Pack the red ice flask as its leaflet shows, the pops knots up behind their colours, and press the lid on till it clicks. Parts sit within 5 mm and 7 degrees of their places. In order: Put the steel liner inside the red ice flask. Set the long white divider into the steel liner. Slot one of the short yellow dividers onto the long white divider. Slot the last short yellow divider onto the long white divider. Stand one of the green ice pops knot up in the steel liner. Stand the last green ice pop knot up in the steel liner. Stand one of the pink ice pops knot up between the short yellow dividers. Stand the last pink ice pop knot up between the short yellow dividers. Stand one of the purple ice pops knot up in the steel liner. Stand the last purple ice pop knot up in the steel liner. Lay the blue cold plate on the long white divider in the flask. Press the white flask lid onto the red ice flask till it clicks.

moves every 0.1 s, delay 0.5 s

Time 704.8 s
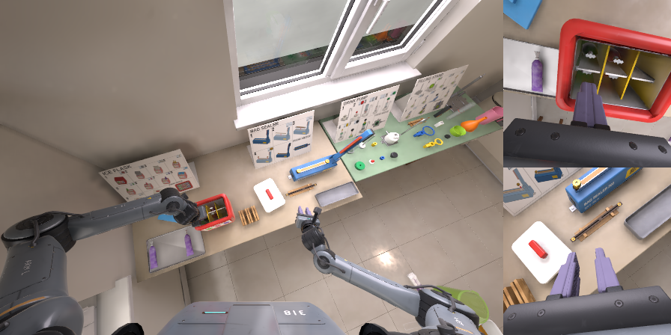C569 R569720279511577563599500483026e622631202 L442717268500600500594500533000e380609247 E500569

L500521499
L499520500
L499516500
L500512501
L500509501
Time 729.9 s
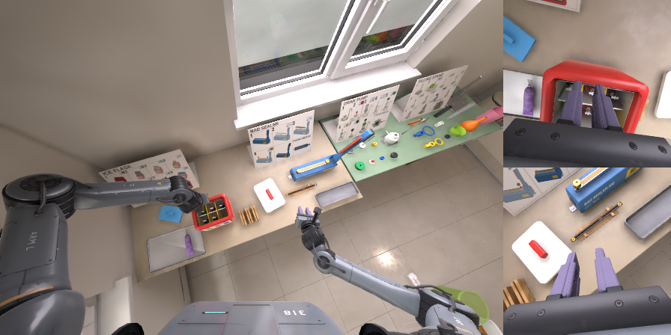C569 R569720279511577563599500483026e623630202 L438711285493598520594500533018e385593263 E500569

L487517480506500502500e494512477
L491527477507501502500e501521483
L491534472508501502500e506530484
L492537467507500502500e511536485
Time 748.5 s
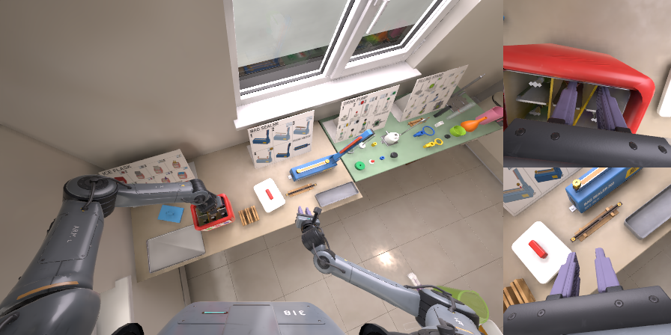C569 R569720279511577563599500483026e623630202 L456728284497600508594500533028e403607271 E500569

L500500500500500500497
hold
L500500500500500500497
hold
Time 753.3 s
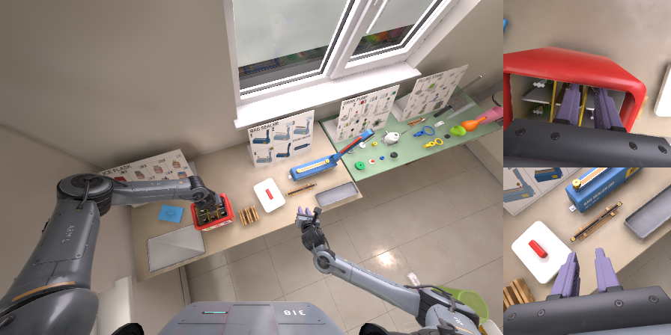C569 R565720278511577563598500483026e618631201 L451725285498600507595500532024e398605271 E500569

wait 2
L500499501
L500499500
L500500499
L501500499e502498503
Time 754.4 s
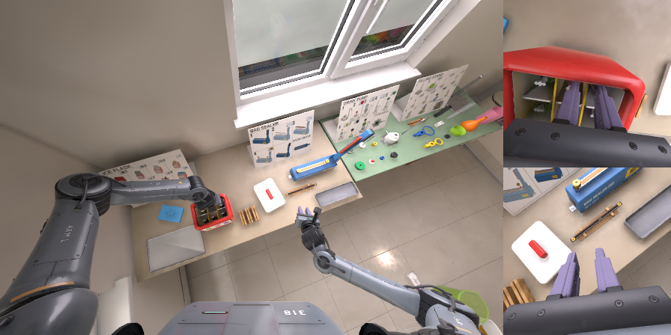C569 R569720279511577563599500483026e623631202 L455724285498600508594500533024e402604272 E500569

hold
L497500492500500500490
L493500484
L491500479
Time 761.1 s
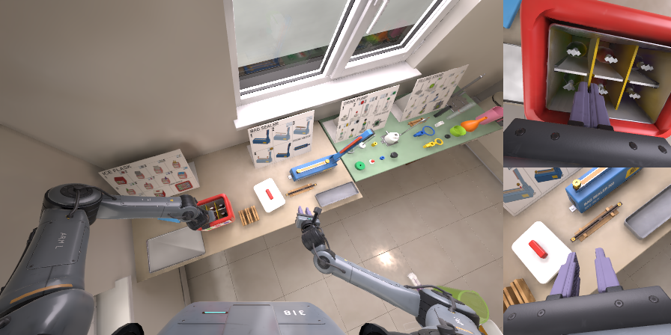C569 R569720279511577563599500483026e623630202 L449728267497600508594500533018e394606265 E500569

L498489500
L493491499499500503500
L489496497498500506500
L489499497498500506500
L490500498498500505500
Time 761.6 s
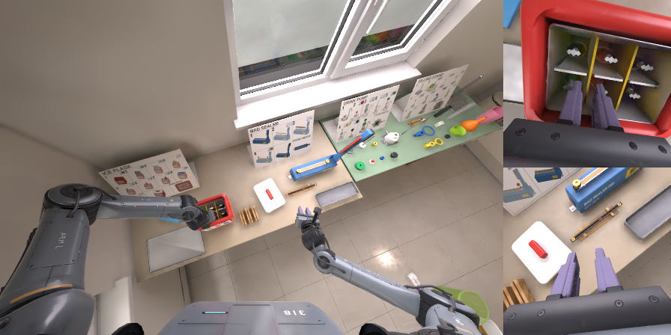C569 R569720279511577563599500483026e623630202 L449727267497600508594500533019e394605265 E500569

L492500499
L496500499499500502500
hold
hold
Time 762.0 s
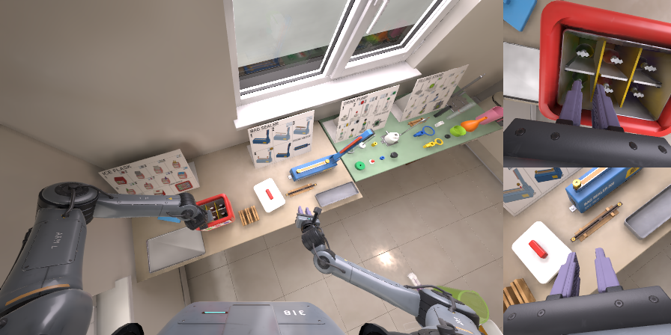C569 R569720279511577563599500483026e623630202 L445725266491599506594506533019e394604266 E500569

hold
hold
L500505499
L499511499
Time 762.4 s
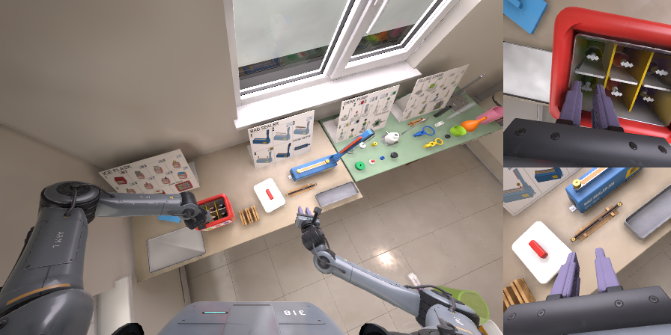C569 R569720279511577563599500483026e623630202 L443725266488599504594510533019e395604266 E500569

L499511498
L500509499
L500507500
L500506500
hold
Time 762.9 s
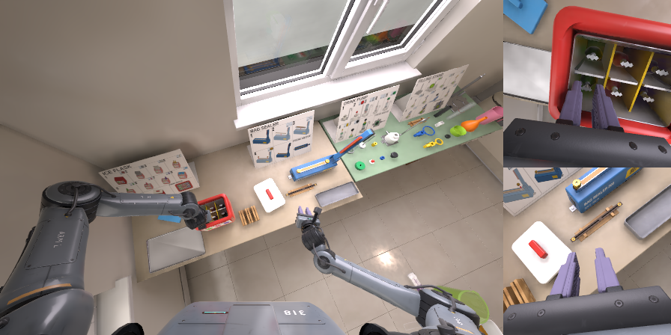C569 R569720279511577563599500483026e623630202 L443726266488599504594510533019e395606266 E500569

hold
hold
L500500501501500499497
L500500501501500498500
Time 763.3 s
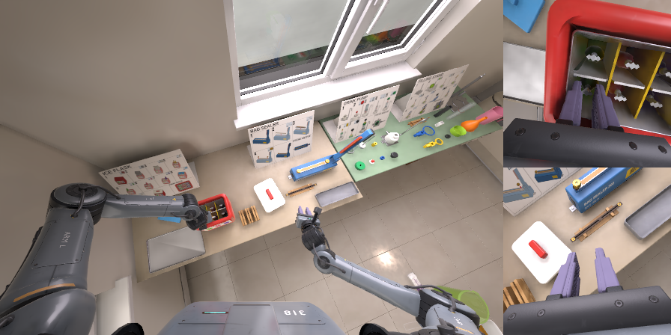C569 R569720279511577563599500483026e623630202 L443730266488599504594510533019e396608265 E500569

L500500500501500497500e491501492
L501500500501500497497e489502490
L501500500501500497500e492501492
L501500500501500497500
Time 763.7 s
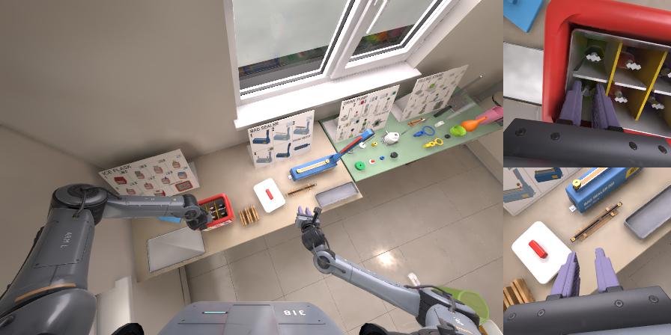C569 R569720279511577563599500483026e623630202 L443730265488599504594510533019e396608265 E500569

L500500500501500497496
L500500500501500498509
hold
L501500500500500499500
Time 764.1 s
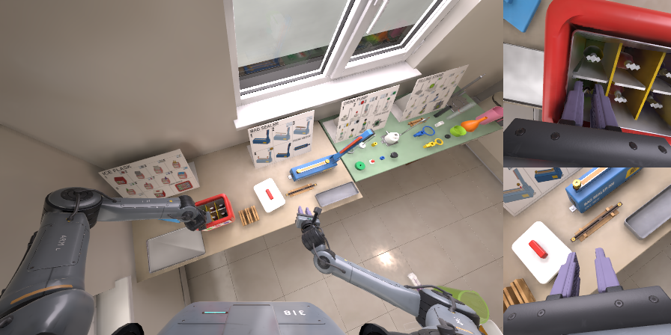C569 R569720279511577563599500483026e623630202 L443730266492599506594506533016e392608262 E500569

hold
hold
hold
hold
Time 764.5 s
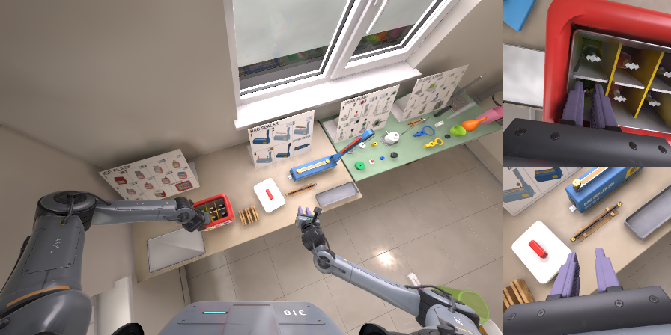C569 R569720279511577563599500483026e623630202 L443730266495600507594502533015e391607261 E500569

hold
hold
L500499500
L500498500
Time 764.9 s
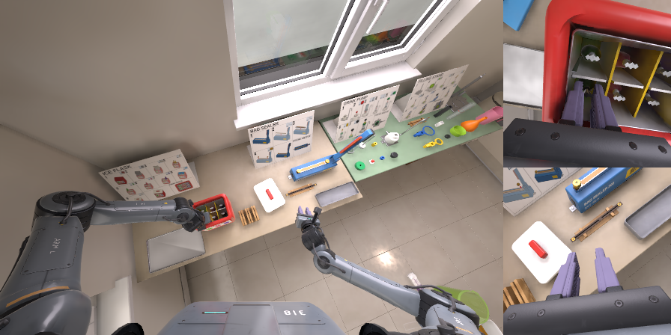C569 R569720279511577563599500483026e623630202 L443730266496600507594501533016e390607260 E500569

L500498501
L499498502
L499499502
L499500502
L500501501
L500501501
L500502500
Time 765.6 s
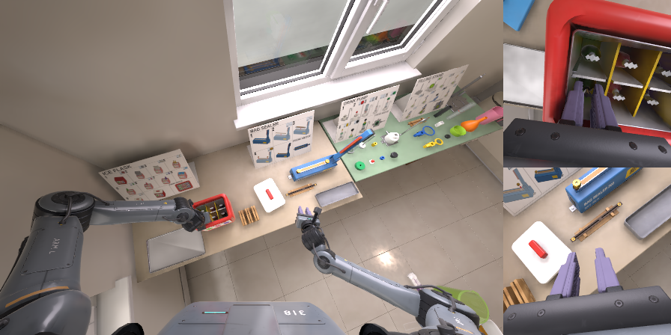C569 R569720279511577563599500483026e623630202 L443730266496600507594501533016e390607261 E500569

L500502500
hold
hold
L500501500500500500510
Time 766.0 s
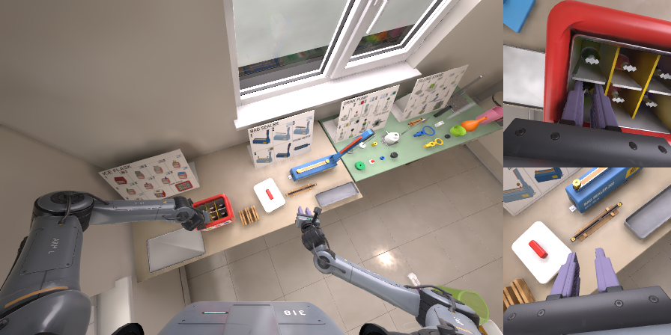C569 R569720279511577563599500483026e623630202 L443730267496600507594501533016e390607261 E500569

L500501500500500500504
hold
hold
L498500499
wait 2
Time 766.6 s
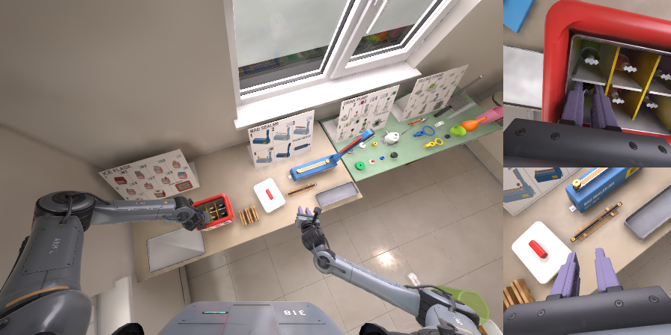C569 R569720279511577563599500483026e623630202 L443731267496600507594501533016e390607261 E500569

hold
hold
L499497500
L499493500
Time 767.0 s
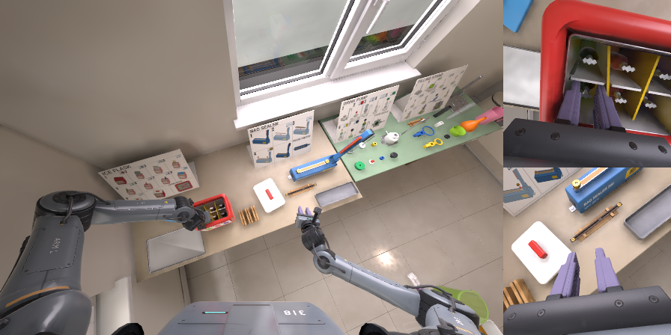C569 R569720279511577563599500483026e622630202 L443731267496600507594501533019e390607261 E500569

L499489500
L500488500
L504490504500500499500
L510493509501500498500
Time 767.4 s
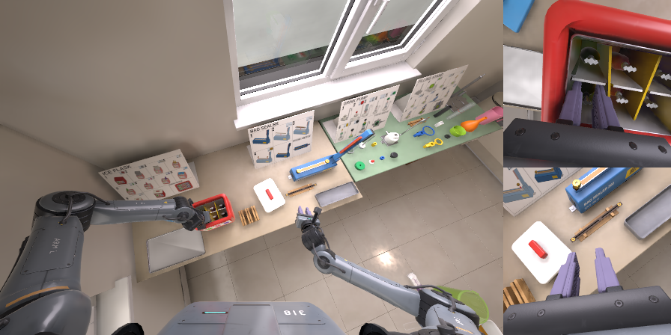C569 R569720279511577563599500483026e623630202 L443731267496600507594501533019e390607261 E500569

L515496515501500497500
L519499519501500495500
L521500521502500494500
L521500520502500495500
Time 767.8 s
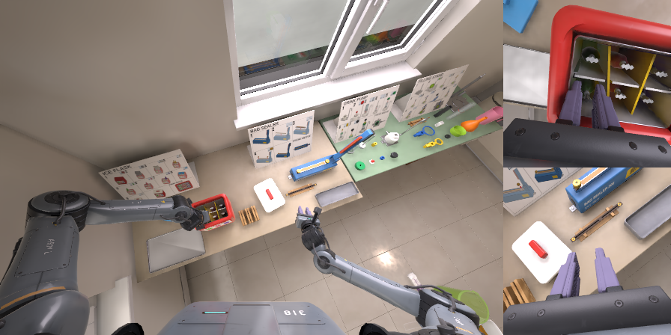C569 R569720279511577563599500483026e623630202 L443726267496600507594501533020e388604261 E500569

L522500521502500495500
L521500520502500495500e510501508
L517500516502500495500e508500507
L513499513
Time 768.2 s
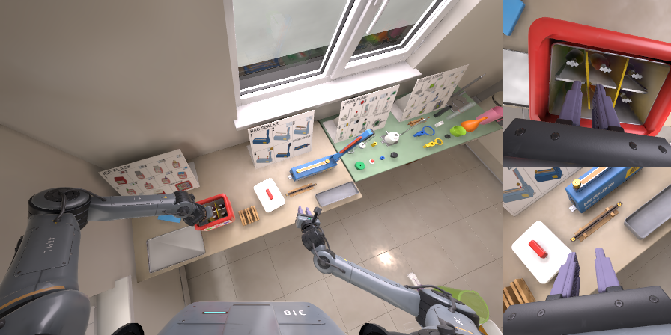C569 R569720279511577563599500483026e623630202 L450725274502600509594495533020e391605263 E500569

L507499508500500498500
L504500504
L500500501
hold
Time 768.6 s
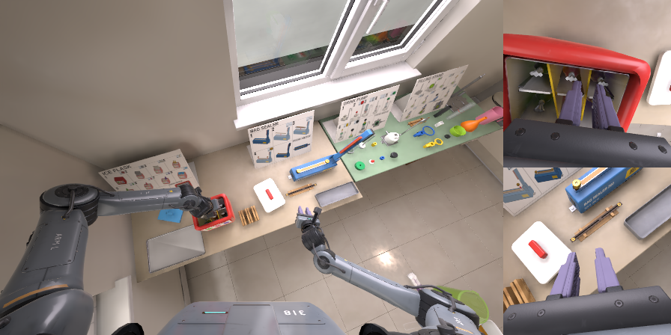C569 R569720279511577563599500483026e623631202 L459725283510599512594487533020e395606266 E500569

hold
hold
L501506501
L502511501
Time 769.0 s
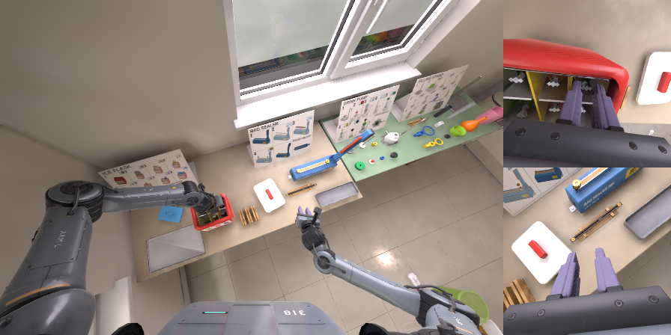C569 R569720279511577563599500483026e623630202 L462724285512599512593484533020e396606267 E500569

L502511501
L501509501
L500507500
L500506500
hold
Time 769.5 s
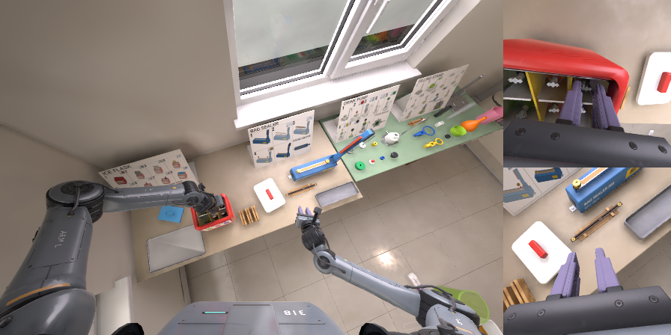C569 R569720279511577563599500483026e623630202 L462726286512598512593484533020e398607267 E500569

hold
L500500500
hold
L500500500500500500497
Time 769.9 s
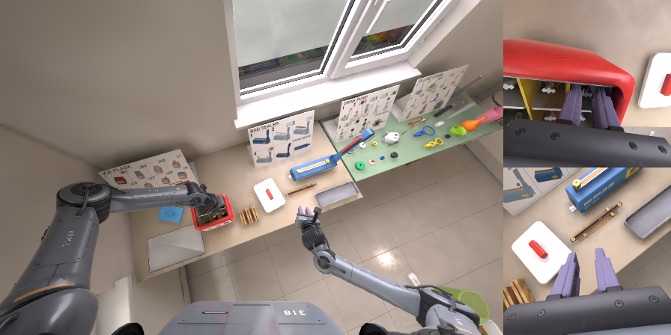C569 R569720279511577563599500483026e623630202 L462730286512599512593484533020e399609267 E500569

L500500500500500502496
L499500500499500504500
L499500500499500504500
L499500500499500504500
L499500499498500505497
L499500500498500505500
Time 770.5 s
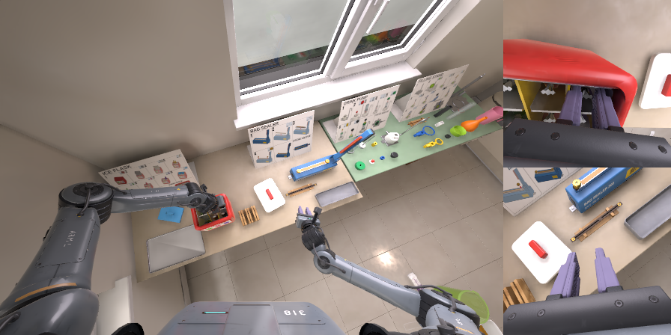C569 R569720279511577563599500483026e623630202 L462730286512599512593485533020e400609267 E500569

L499500500499500504500
L498500500499500504496
L499500500499500503509
L500500500
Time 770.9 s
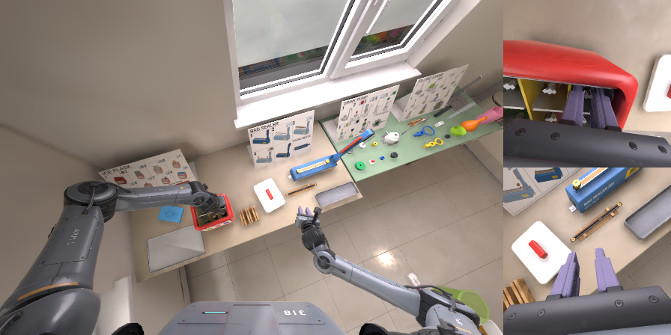C569 R569720279511577563599500483026e623630202 L462730286505599511594491533016e403610269 E500569

hold
hold
hold
hold
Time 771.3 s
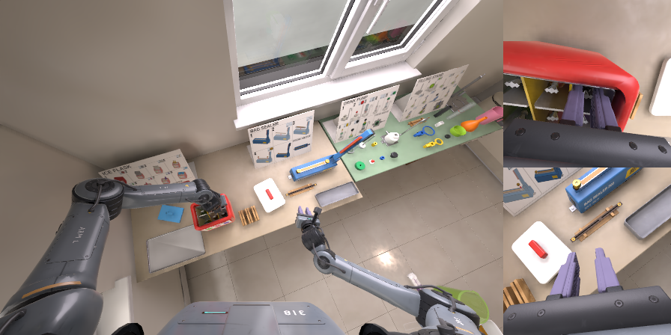C569 R569720279511577563599500483026e623630202 L461730286500600509594498533015e406610270 E500569

hold
L500499500
L500498500
L500498501
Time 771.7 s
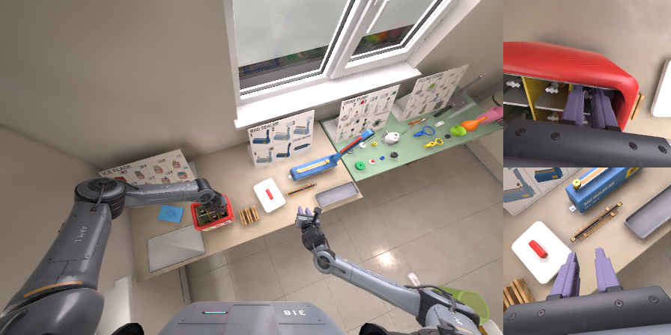C569 R569720279511577563599500483026e623630202 L461730286499600508594498533016e406610270 E500569

L500498501
L500499502
L499500502
L499501502
hold
L500502500
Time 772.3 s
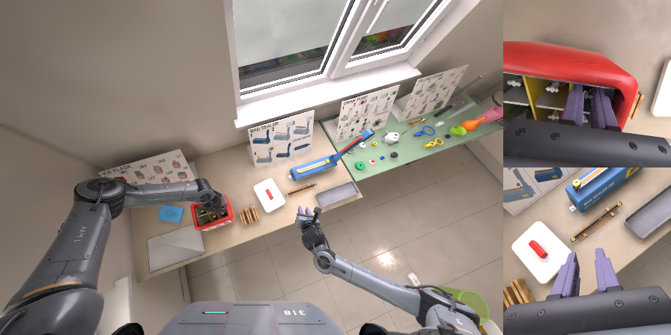C569 R569720279511577563599500483026e623630202 L461730286499600508594498533016e406610270 E500569

L500502500
hold
hold
L500500500500500500510
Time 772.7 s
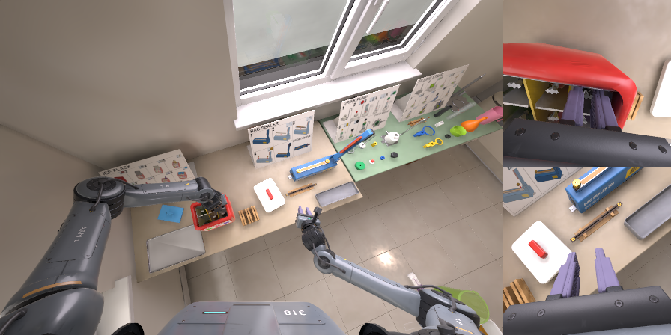C569 R569720279511577563599500483026e623630202 L461730287499600508594498533016e406610270 E500569

L500500500500500500503
hold
hold
hold
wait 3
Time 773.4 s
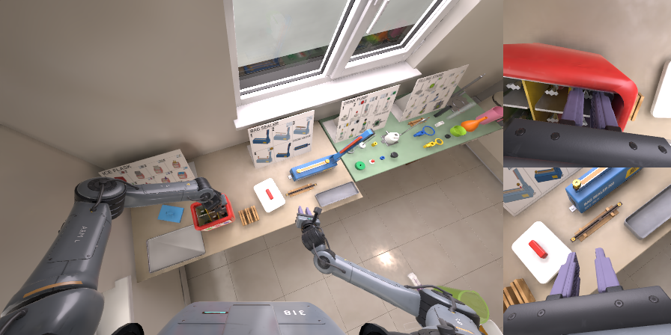C569 R569720279511577563599500483026e623630202 L461730287499600508594498533016e406610270 E500569

L500497500
L500494500
L500492500
L500492500
